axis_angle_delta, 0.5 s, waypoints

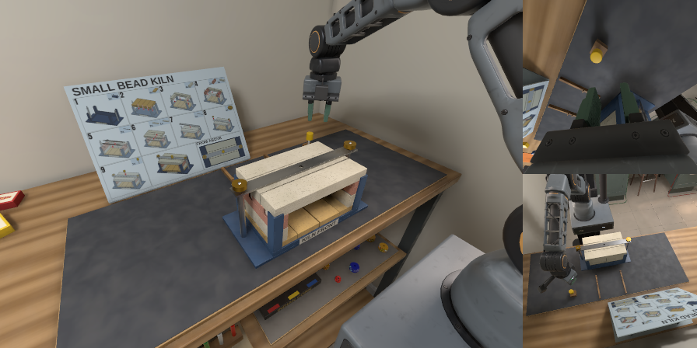R 584 -125 157, -1 1 -100, -71 -71 0, 33. Base. Camera 109 361 410, 70 -43 -57, -53 -85 -1

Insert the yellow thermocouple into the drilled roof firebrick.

position: 4.0 -1.4 -4.0; rotation: -0.37 -0.84 -0.40 0.9
base: 0.0 0.0 0.0
